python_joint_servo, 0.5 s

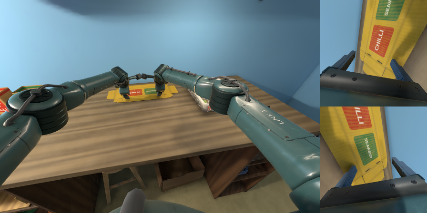R joints 87 8 -94 38 62 -48 -46, 774 -116 56, 71 0 -70, 70 -1 71, 102. L joints 90 0 -107 31 -106 44 -45, 773 73 56, 71 -1 -71, -71 -1 -71, 102. Torso joints 314. Base. Head -10 38. Camera 114 -15 415, 78 -14 -61, -18 -98 0
right.servo_j([1.512, 0.135, -1.638, 0.669, 1.081, -0.833, -0.807])
right.gripper.move(0.102)
left.servo_j([1.570, -0.005, -1.861, 0.543, -1.842, 0.776, -0.784])
left.gripper.move(0.102)
torso.move(0.314)
base.move(0.000, 0.000, 0.000)
head.move(-0.176, 0.662)

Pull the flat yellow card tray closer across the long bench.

right.servo_j([1.513, 0.189, -1.654, 0.787, 1.036, -0.853, -0.724])
left.servo_j([1.594, 0.054, -1.895, 0.689, -1.895, 0.785, -0.667])
